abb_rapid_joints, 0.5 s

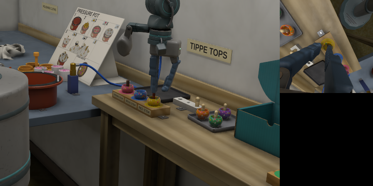R joints 22 41 105 1 35 -44, 532 -198 77, 0 1 -100, -37 93 1, 17. Torso joints 255. Camera -553 -955 442, 77 58 -28, 61 -79 5
MoveAbsJ [21.7,40.8,104.7,0.5,34.8,-44.1], vmax, fine, tool0;
g_MoveTo 16.8;
Set_torso [254.8];

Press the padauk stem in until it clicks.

MoveAbsJ [20.6,39.4,106.8,0.1,34.0,-42.6], vmax, fine, tool0;
